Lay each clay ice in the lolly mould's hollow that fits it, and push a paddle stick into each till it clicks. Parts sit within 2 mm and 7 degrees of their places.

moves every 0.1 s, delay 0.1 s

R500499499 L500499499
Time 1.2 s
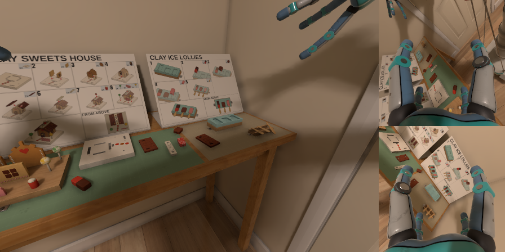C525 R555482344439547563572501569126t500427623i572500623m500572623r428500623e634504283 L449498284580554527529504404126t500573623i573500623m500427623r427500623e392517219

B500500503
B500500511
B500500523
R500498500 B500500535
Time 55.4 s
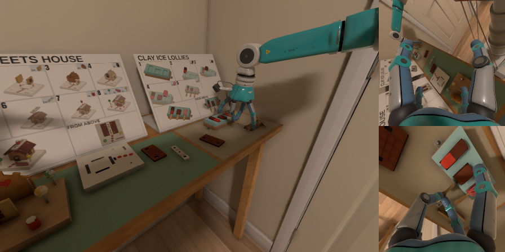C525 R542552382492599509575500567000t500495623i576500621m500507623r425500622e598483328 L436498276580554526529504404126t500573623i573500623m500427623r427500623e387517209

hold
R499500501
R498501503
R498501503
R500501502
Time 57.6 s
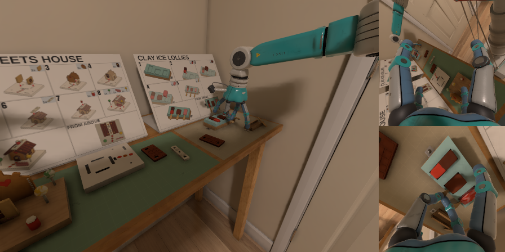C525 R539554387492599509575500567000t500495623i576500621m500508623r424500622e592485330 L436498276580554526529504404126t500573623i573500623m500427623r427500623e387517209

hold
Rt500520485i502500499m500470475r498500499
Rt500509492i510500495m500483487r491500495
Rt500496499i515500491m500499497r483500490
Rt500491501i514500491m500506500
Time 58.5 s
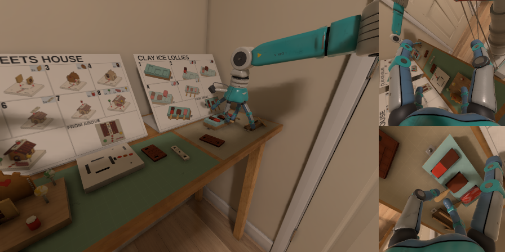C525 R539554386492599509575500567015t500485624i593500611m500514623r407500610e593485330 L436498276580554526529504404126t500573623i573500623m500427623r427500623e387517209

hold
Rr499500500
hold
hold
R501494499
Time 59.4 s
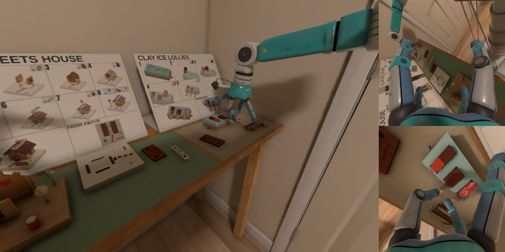C525 R542550387489599513575499567017t500485624i596500608m500515623r405500610e596483329 L436498276580554526529503404126t500573623i573500623m500427623r427500623e387517209

R547496500515500513500
R550501500517500514500
R550505500517499514500
R544509500515499512500
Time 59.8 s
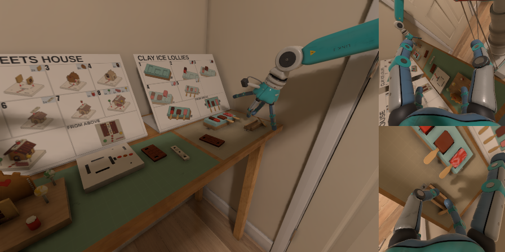C525 R562550387470590533575500566018t500485624i596500608m500516623r405500610e616477317 L436498276580554526529504404126t500573623i573500623m500427623r427500623e387517209

R535510501512500510500
R525511501508500507500
R516510501505500504500
R507506500
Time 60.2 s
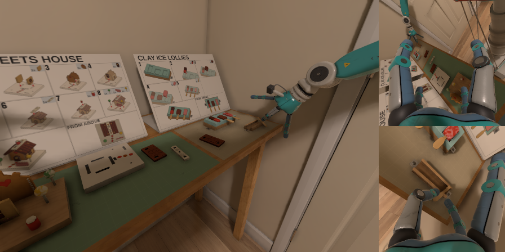C525 R575555388459579546575500566018t500485624i596500608m500516623r405500610e625475308 L436498276580554526529504404126t500573623i573500623m500427623r427500623e387517209

R502501500
hold
R500499499
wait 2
R499499499
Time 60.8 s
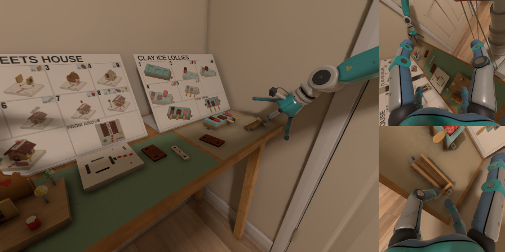C525 R576556388458578547575500566018t500485624i596500608m500516623r405500610e626476307 L436498276580554526529504404126t500573623i573500623m500427623r427500623e387517209

hold
hold
hold
R499503499
R499508500501500501500
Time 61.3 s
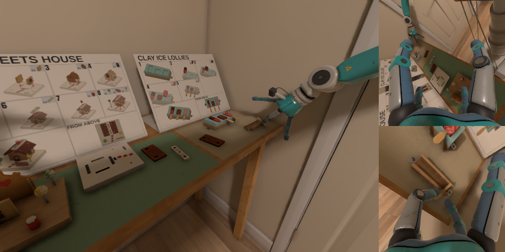C525 R576556388458578547575500566018t500485624i596500608m500516623r405500610e626476307 L436498276580554526529504404126t500573623i573500623m500427623r427500623e387517209

R499508501
R499505501
hold
hold
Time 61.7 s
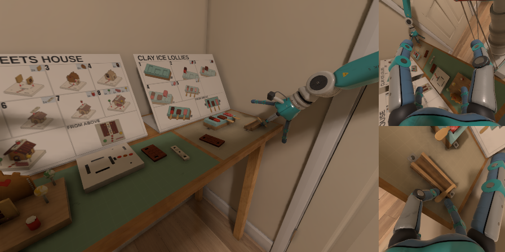C525 R575560388458577548575500566018t500485624i596500608m500516623r405500610e625479307 L436498276580554526529504404126t500573623i573500623m500427623r427500623e387517209

hold
R500499500
Rt500505500m500495500r499500499
Rt500506500m500494500
Rt500506500
Rt500506499m500494499
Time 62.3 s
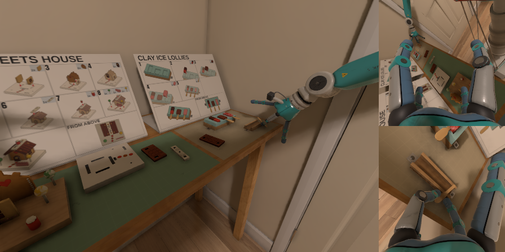C525 R575560388458577548575500566010t500489624i596500608m500512624r405500610e625480307 L436498276580554526529504404126t500573623i573500623m500427623r427500623e387517209

Rt500502499m500498499
Rt500504497i499500501m500493496r499500499
Rt500506496i495500504m500490494r501500501
Rt500505497m500492495r503500502
Rt500504498i495500504m500493496r503500503
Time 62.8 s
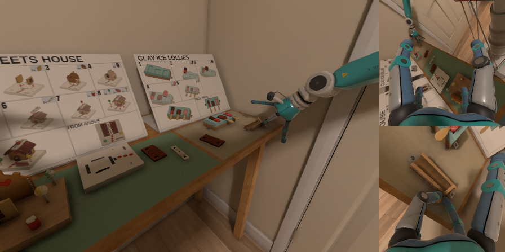C525 R575559388458577548575500566000t500493622i595500609m500507622r406500610e625479307 L436498276580554526529504404126t500573623i573500623m500427623r427500623e387517209

Rt500505498i495500504m500492496r504500503
Rt500506497i495500504m500491495r505500504
R500499499t500507496i494500504m500489494r505500504
R500495500i494500504r506500504
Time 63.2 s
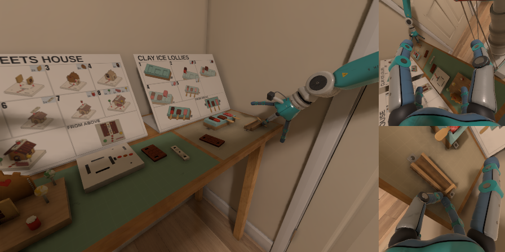C525 R575559388458577548575500566000t500494622i589500614m500507622r410500614e625479308 L436498276580554526529504404126t500573623i573500623m500427623r427500623e387517209

R498490499i494500504r503500502
R490481497497500498500i494500503r502500501
R480476494494500495500i495500503r503500502
R465477490490499491500
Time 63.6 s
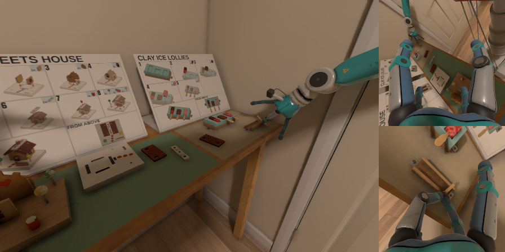C525 R573556388459579546575501566000t500494622i582500619m500507622r415500617e625476308 L436498276580554526529504404126t500573623i573500623m500427623r427500623e387517209

R453483486485500487500i496500502r504500502
R446490484483500485500r502500501
R444494484483500485500
R450500485485500487500i498500501r502500501e457516530
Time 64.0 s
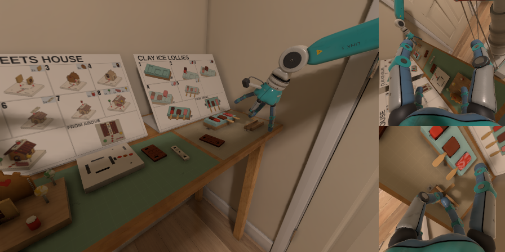C525 R555549382474592529574500567000t500494622i578500621m500507622r419500620e617475316 L436498276580554526529504404126t500573623i573500623m500427623r427500623e387517209

R459504488487500489500
R471507491491500492500
R481508493494500495500
R491504496
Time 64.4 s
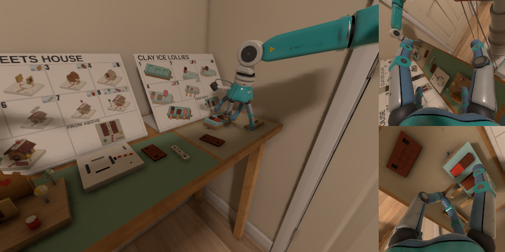C525 R537550377490599512574499568000t500494622i576500622m500507622r420500620e600482327 L436498276580554526529504404126t500573623i573500623m500427623r427500623e387517209

hold
R501499499
hold
hold
